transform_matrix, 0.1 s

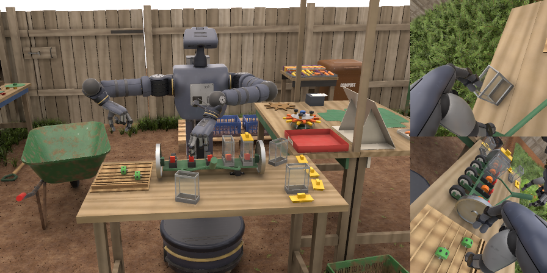R 421 -399 225, 0 0 -100, 3 100 0, 42, tips 15 18 124, 24 75 125, 6 75 125, -10 40 66, -21 39 60. L 637 -61 182, 0 1 -100, -72 70 1, 65, tips 15 -6 124, 24 -87 125, 6 -87 125, -10 -40 66, -21 -39 59. Base. Camera 2091 -179 750, -94 9 -33, 10 99 -1
right matrix: -0.999 0.033 0.002 0.421 0.033 0.999 -0.001 -0.399 -0.002 -0.001 -1.000 0.225; gripper: 0.042; thumb: 0.015 0.018 0.124; index: 0.024 0.075 0.125; middle: 0.006 0.075 0.125; ring: -0.010 0.040 0.066; little: -0.021 0.039 0.060
left matrix: -0.698 -0.717 -0.001 0.637 -0.717 0.697 0.010 -0.061 -0.007 0.007 -1.000 0.182; gripper: 0.065; thumb: 0.015 -0.006 0.124; index: 0.024 -0.087 0.125; middle: 0.006 -0.087 0.125; ring: -0.010 -0.040 0.066; little: -0.021 -0.039 0.059
base: 0.000 0.000 0.000

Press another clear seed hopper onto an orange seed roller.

right matrix: -0.999 0.033 0.002 0.421 0.033 0.999 0.000 -0.399 -0.002 0.000 -1.000 0.225; gripper: 0.041; little: -0.021 0.039 0.059
left matrix: -0.577 -0.817 -0.002 0.667 -0.817 0.577 0.010 -0.087 -0.007 0.007 -1.000 0.173; thumb: 0.015 -0.007 0.124
